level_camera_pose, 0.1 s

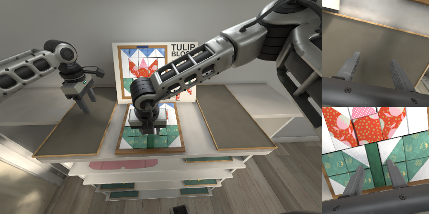R -39 364 261, -1 98 20, 100 0 4, 44. L -296 319 363, 0 100 0, 4 0 -100, 60. Base. Head -11 42. Camera 410, 0 67 74, 100 0 0
R490591315499598520600500504044 L426580341500600500504500400060 B500500500 E500500

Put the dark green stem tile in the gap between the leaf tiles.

R497587315499598518600500504044 E501500
